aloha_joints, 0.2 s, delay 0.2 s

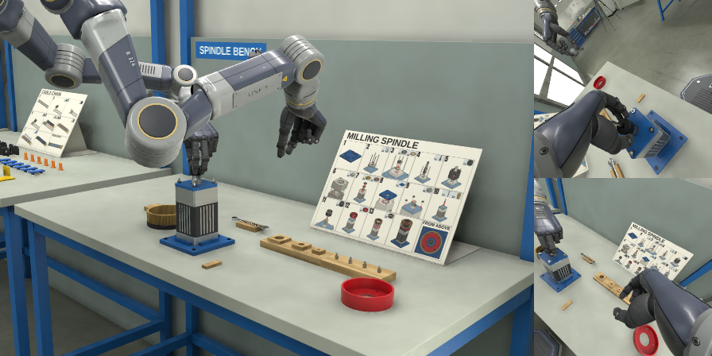R joints 78 41 -57 88 69 -83 -20, 465 -349 1151, -9 33 -94, 97 26 0, 9, tips 15 30 124, 15 65 126, 6 43 74, -10 40 66, -21 39 60. L joints 14 58 -74 51 92 -72 -82, 507 0 1053, 0 0 -100, 31 95 0, 31, tips 14 -22 124, 24 -67 125, 7 -69 126, -10 -43 55, -22 -42 51. Torso joints 843. Base. Camera -478 -1222 1382, 70 68 -22, 70 -71 1
[0.241, 1.005, -1.289, 0.886, 1.608, -1.264, -1.426, 0.33, 0.014, -0.022, 0.124, 0.024, -0.067, 0.125, 0.007, -0.069, 0.126, -0.010, -0.043, 0.055, -0.022, -0.042, 0.051, 1.364, 0.710, -1.000, 1.533, 1.199, -1.450, -0.351, 0.10, 0.015, 0.030, 0.124, 0.015, 0.065, 0.126, 0.006, 0.043, 0.074, -0.010, 0.040, 0.066, -0.021, 0.039, 0.060, 0.843, 0.000, 0.000, 0.000]

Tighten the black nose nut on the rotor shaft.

[0.464, 0.857, -1.378, 1.274, 1.166, -0.955, -0.576, 0.37, 0.015, -0.021, 0.124, 0.024, -0.071, 0.125, 0.007, -0.072, 0.126, -0.010, -0.041, 0.062, -0.021, -0.039, 0.055, 1.363, 0.711, -0.999, 1.531, 1.200, -1.450, -0.352, 0.10, 0.016, 0.030, 0.124, 0.015, 0.065, 0.126, 0.006, 0.044, 0.073, -0.010, 0.040, 0.066, -0.021, 0.039, 0.059, 0.843, 0.000, 0.000, 0.000]
